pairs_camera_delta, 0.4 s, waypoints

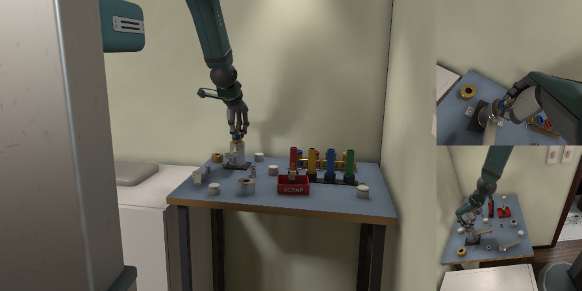R 63 -37 1260, 0 96 29, 53 -24 81, 16, tips 16 30 124, 21 61 125, 4 60 125. Base. Camera 1231, -3 -97 -24

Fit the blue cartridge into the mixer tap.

position x=+0 y=+5 z=+0 rotation rx=-0.3 ry=+0.0 rz=+0.1 grip=+12 thumb thumb_x=+0 thumb_y=-8 thumb_z=+0 index index_x=+0 index_y=+9 index_z=+0 middle middle_x=+0 middle_y=+9 middle_z=+0 | base forward=+0 left=+0 turn_left=+0.0
